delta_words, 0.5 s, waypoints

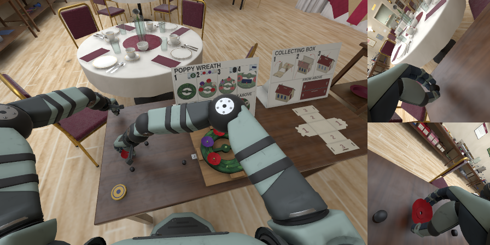R -243 566 283, 0 100 -1, -95 0 32, 50, tips 13 6 105, 20 68 105, 5 70 106, -8 34 52. L -354 568 514, 0 100 1, 21 1 -98, 11, tips 13 -28 104, 20 -53 105, 5 -51 105, -8 -34 50. Base. Camera 604, 0 79 62, 100 0 0

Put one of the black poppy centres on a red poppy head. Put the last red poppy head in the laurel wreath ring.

R right 125 up 24 away 2 cw 9 close 15t500507500i499496500m500496500r500500498 L right 108 up 23 near 58 cw 12 close 11t500493498i499504499m500503500r500499498 B500500500
